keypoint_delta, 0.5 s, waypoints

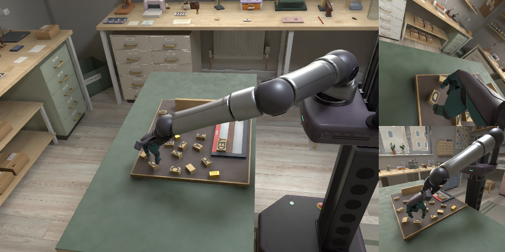R -196 828 874, 0 100 0, -65 0 76, 27, tips 15 18 124, 15 76 125, 6 43 74, -10 40 66, -21 39 59. Base. Camera 901, -4 62 79, 100 7 0

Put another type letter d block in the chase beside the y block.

R499505501498499504504499498t500500500m499500500r500500500l500500499 B500500500
